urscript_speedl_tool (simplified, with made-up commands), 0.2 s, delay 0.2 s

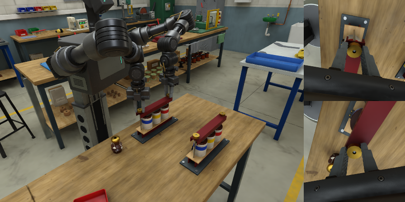R -78 516 820, 0 100 0, 100 0 -9, 27. L 82 516 977, 0 100 0, 67 -1 -75, 27. Base. Camera 695, -2 49 87, 100 3 0

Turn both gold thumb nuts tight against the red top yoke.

right: speedl(in_tool([0.000, 0.000, 0.000, 0.03, -0.01, 2.06]), a=5)
right: rq_move(226)
left: speedl(in_tool([0.003, -0.003, 0.000, -0.01, 0.01, 2.05]), a=5)
left: rq_move(226)
set_base([0.000, 0.000, 0.00])
